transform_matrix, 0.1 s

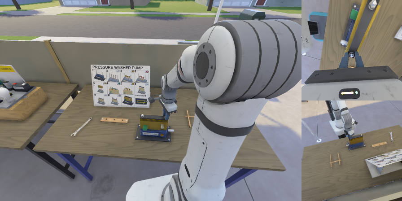R 427 -30 181, 0 0 -100, 98 18 0, 20. Base. Camera 5 135 703, 73 -13 -67, -18 -98 0
matrix: -0.184 0.983 -0.004 0.427 0.983 0.184 -0.001 -0.030 0.000 -0.004 -1.000 0.181; gripper: 0.020
base: 0.000 0.000 0.000

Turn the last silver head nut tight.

matrix: -0.654 0.757 -0.003 0.427 0.757 0.654 -0.002 -0.030 0.000 -0.004 -1.000 0.181
